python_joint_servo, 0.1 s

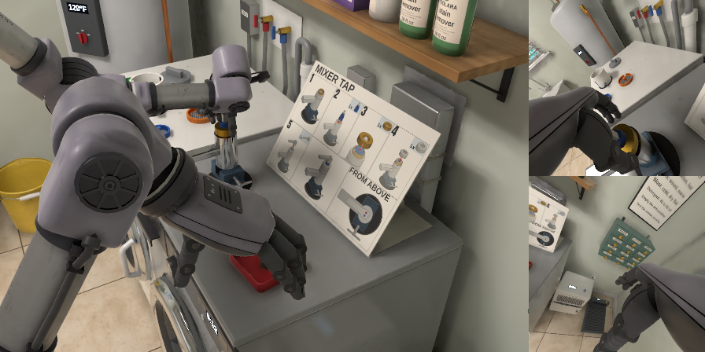R joints 19 18 130 -162 110 -168, 458 -199 403, 0 0 -100, 100 0 0, 96, tips 15 -12 123, 26 105 124, 5 106 125, -16 106 122, -40 102 103. L joints 26 15 58 -22 -92 103, 490 519 166, 1 0 -100, 34 -94 0, 64, tips 20 -2 124, 24 -81 125, 5 -81 125, -11 -40 66, -27 -37 59. Torso joints 775. Base. Camera 430 -603 822, 12 80 -59, 99 -15 -1
right.servo_j([0.326, 0.314, 2.266, -2.825, 1.914, -2.930])
right.gripper.move(0.096)
right.move_thumb(0.015, -0.012, 0.123)
right.move_index(0.026, 0.105, 0.124)
right.move_middle(0.005, 0.106, 0.125)
right.move_ring(-0.016, 0.106, 0.122)
right.move_little(-0.040, 0.102, 0.103)
left.servo_j([0.456, 0.269, 1.004, -0.387, -1.614, 1.796])
left.gripper.move(0.064)
left.move_thumb(0.020, -0.002, 0.124)
left.move_index(0.024, -0.081, 0.125)
left.move_middle(0.005, -0.081, 0.125)
left.move_ring(-0.011, -0.040, 0.066)
left.move_little(-0.027, -0.037, 0.059)
torso.move(0.775)
base.move(0.000, 0.000, 0.000)

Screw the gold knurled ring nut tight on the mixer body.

right.servo_j([0.325, 0.313, 2.267, -2.826, 1.915, -2.930])
left.servo_j([0.456, 0.270, 1.002, -0.388, -1.615, 1.794])
left.gripper.move(0.049)
left.move_thumb(0.011, -0.009, 0.124)
left.move_little(-0.027, -0.038, 0.059)
